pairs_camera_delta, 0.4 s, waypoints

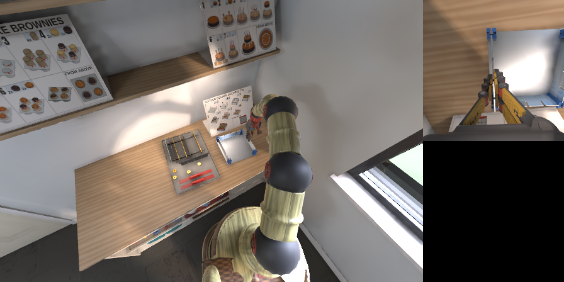R 284 -23 1185, 0 57 82, -93 30 -21, 2. Base. Camera 1866, 0 -56 -83

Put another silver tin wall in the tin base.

position x=+0 y=+13 z=+19 rotation rx=+0.2 ry=+0.0 rz=+0.0 grip=-2 | base forward=+0 left=+0 turn_left=+0.0
